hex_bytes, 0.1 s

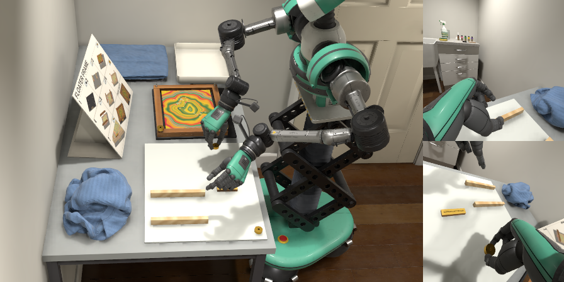R 95 1213 1473, 0 100 0, -71 0 -71, 11, tips 15 28 124, 15 62 125, 6 45 63, -10 42 56, -22 41 51. L 75 1148 1214, -74 66 -9, 5 19 98, 23, tips 15 -21 124, 15 -74 126, 6 -43 74, -10 -40 66, -21 -39 60. Base. Camera 1300, 4 63 78, 100 -7 0

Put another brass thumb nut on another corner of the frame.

7537CC8048047FE854FFF800800800800800800800800800800800800800800800800800800800800800C2A800800800800800800800800800800800800800800800800800800
